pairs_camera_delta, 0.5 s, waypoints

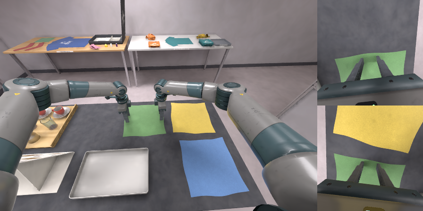R 18 73 850, 0 70 72, 9 71 -70, 49. L -222 87 835, 0 70 72, -9 -71 69, 49. Base. Camera 678, 0 -70 -72

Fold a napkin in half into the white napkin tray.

R: position x=-2 y=+4 z=+4 rotation rx=+0.2 ry=+0.0 rz=+0.1 | L: position x=+0 y=+6 z=+6 rotation rx=-0.3 ry=+0.5 rz=+0.2 | base forward=+0 left=+0 turn_left=+0.0
